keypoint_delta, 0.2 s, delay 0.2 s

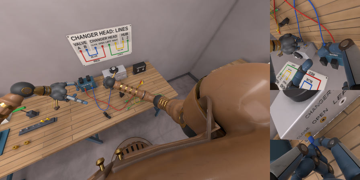R -272 753 631, -29 74 60, 32 67 -67, 0, tips 0 27 137, 10 0 178, 0 -23 95, -12 0 178. L -458 597 404, 39 79 48, -50 62 -60, 26, tips 0 23 163, 146 0 158, 0 -22 163, -146 0 157. Base. Camera 808, 0 81 58, 100 0 0

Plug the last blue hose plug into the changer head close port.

R500501501500500500500501500t500507487i507499501m500500509r493500501 L500500500497504498502498504t500500500i499500500m500499500r499500499 B500500500
